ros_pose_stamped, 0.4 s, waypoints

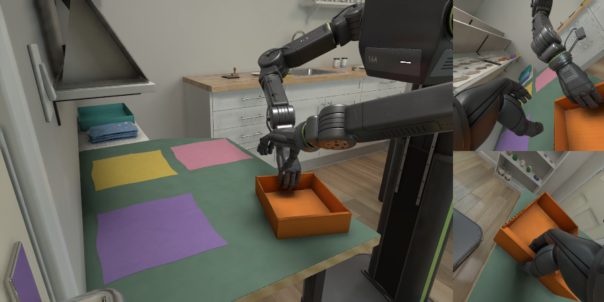R 390 -17 24, -2 -17 -98, 9 98 -17, 5, tips 13 31 104, 17 49 105, 3 49 105, -11 49 101, -23 46 92. L 482 77 156, 17 -38 -91, -30 86 -41, 48, tips 13 -9 105, 18 -70 105, 3 -70 105, -10 -70 102, -23 -72 92. Base. Camera 768 672 435, -24 -90 -37, -97 26 -1
right_pose: {position: {x: 0.3902, y: -0.0166, z: 0.0243}, orientation: {x: -0.044, y: -0.995, z: 0.087, w: 0.004}}
right_gripper: {position: 0.0048}
right_thumb: {thumb_x: 0.0133, thumb_y: 0.0315, thumb_z: 0.1037}
right_index: {index_x: 0.0175, index_y: 0.0488, index_z: 0.1050}
right_middle: {middle_x: 0.0033, middle_y: 0.0489, middle_z: 0.1050}
right_ring: {ring_x: -0.0106, ring_y: 0.0486, ring_z: 0.1011}
right_little: {little_x: -0.0230, little_y: 0.0461, little_z: 0.0916}
left_pose: {position: {x: 0.4821, y: 0.0766, z: 0.1556}, orientation: {x: -0.165, y: 0.964, z: -0.204, w: 0.052}}
left_gripper: {position: 0.0482}
left_thumb: {thumb_x: 0.0127, thumb_y: -0.0092, thumb_z: 0.1045}
left_index: {index_x: 0.0176, index_y: -0.0697, index_z: 0.1053}
left_middle: {middle_x: 0.0034, middle_y: -0.0702, middle_z: 0.1053}
left_ring: {ring_x: -0.0104, ring_y: -0.0702, ring_z: 0.1022}
left_little: {little_x: -0.0230, little_y: -0.0723, little_z: 0.0918}
base: {forward: 0.0000, left: 0.0000, turn_left: 0.000}

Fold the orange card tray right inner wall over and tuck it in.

right_pose: {position: {x: 0.4050, y: -0.0365, z: 0.0228}, orientation: {x: -0.017, y: -0.996, z: 0.087, w: 0.003}}
right_gripper: {position: 0.0000}
right_thumb: {thumb_x: 0.0152, thumb_y: 0.0502, thumb_z: 0.0957}
right_index: {index_x: 0.0170, index_y: 0.0400, index_z: 0.1018}
right_middle: {middle_x: 0.0036, middle_y: 0.0432, middle_z: 0.1023}
right_ring: {ring_x: -0.0105, ring_y: 0.0472, ring_z: 0.1005}
right_little: {little_x: -0.0236, little_y: 0.0449, little_z: 0.0908}
left_pose: {position: {x: 0.4927, y: 0.0902, z: 0.1686}, orientation: {x: -0.279, y: 0.915, z: -0.277, w: 0.089}}
left_gripper: {position: 0.0486}
left_thumb: {thumb_x: 0.0128, thumb_y: -0.0096, thumb_z: 0.1046}
left_index: {index_x: 0.0176, index_y: -0.0693, index_z: 0.1053}
left_middle: {middle_x: 0.0034, middle_y: -0.0701, middle_z: 0.1053}
left_ring: {ring_x: -0.0104, ring_y: -0.0704, ring_z: 0.1022}
left_little: {little_x: -0.0231, little_y: -0.0725, little_z: 0.0920}
base: {forward: -0.0001, left: 0.0001, turn_left: 0.000}
